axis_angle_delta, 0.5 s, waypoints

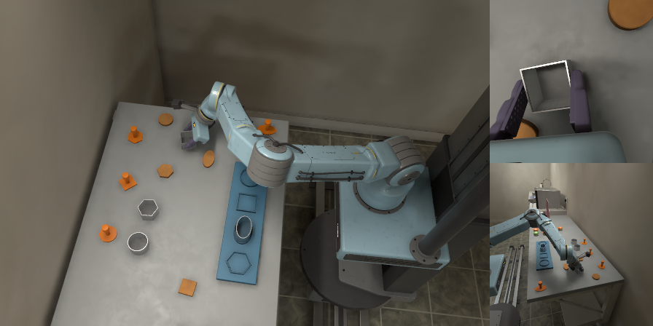R 679 -126 33, 55 11 -83, 22 -98 2, 47. Base. Camera 498 733 1276, -1 -52 -85, -99 -8 6

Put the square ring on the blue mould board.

position: -5.3 5.1 3.4; rotation: -0.01 -0.02 -1.00 3.6; gripper: 3.7
